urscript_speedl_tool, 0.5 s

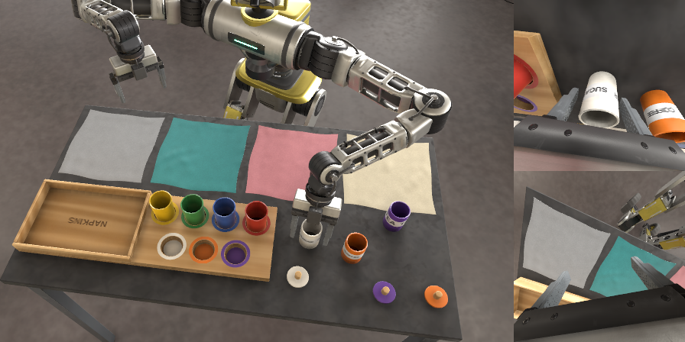R -320 831 844, 0 100 0, 87 0 49, 110. L 133 962 460, -10 93 -36, 96 0 -26, 74. Base. Camera 1003, 0 82 57, 100 0 0

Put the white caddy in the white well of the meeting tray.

speedl(in_tool([0.000, 0.000, 0.000, 0.00, 0.00, 0.00]), a=5) # right
rq_move(0) # right
speedl(in_tool([0.000, 0.000, 0.000, 0.00, 0.00, 0.00]), a=5) # left
rq_move(152) # left
set_base([0.000, 0.000, 0.000])
